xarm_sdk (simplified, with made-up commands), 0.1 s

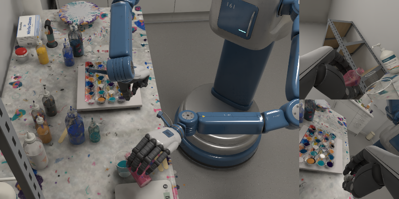R 771 -156 196, 0 1 -100, -94 -34 0, 15, tips 20 48 176, 34 83 177, 7 86 178, -14 61 79, -31 59 72. L 994 63 143, 85 -12 -52, -53 -3 -85, 43, tips 23 -33 177, 31 -97 179, 6 -97 178, -18 -97 173, -39 -92 155. Camera 1486 471 1180, -55 -40 -73, -61 79 3
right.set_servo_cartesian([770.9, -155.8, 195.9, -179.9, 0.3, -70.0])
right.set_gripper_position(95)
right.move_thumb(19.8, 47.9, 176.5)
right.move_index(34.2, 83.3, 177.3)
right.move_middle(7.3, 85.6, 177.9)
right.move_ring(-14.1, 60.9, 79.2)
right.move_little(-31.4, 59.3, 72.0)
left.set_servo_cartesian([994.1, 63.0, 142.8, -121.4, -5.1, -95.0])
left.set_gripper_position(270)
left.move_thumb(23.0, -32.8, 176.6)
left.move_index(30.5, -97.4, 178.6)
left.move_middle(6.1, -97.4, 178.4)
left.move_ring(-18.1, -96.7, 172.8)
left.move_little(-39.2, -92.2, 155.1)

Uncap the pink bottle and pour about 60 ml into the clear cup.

right.set_servo_cartesian([770.8, -155.6, 195.9, -179.9, 0.3, -70.0])
right.set_gripper_position(5)
right.move_thumb(23.4, 86.6, 160.5)
right.move_index(30.4, 65.3, 170.5)
right.move_middle(7.7, 65.5, 168.6)
right.move_ring(-14.3, 60.6, 79.2)
right.move_little(-30.4, 59.2, 72.3)
left.set_servo_cartesian([992.6, 62.1, 143.3, -121.1, -2.9, -95.0])
left.set_gripper_position(177)
left.move_thumb(25.3, -76.0, 162.4)
left.move_index(29.4, -72.5, 171.5)
left.move_middle(6.0, -84.8, 174.0)
left.move_ring(-17.8, -92.2, 171.7)
left.move_little(-39.2, -93.0, 155.1)
